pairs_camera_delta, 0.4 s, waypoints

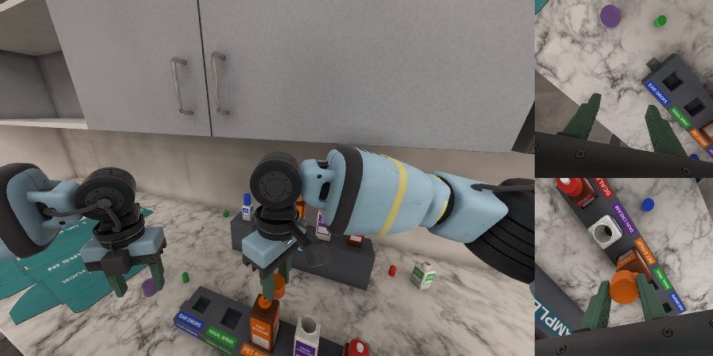R 16 196 330, 1 94 34, -68 25 -68, 33. L -256 218 360, 0 94 35, 98 -7 19, 59. Base. Camera 472, 0 -94 -34

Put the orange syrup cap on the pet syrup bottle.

R: position x=-22 y=-3 z=+0 rotation rx=+0.0 ry=-6.8 rz=-2.1 grip=-5 | L: position x=+0 y=+0 z=+0 | base forward=+0 left=+0 turn_left=+0.0
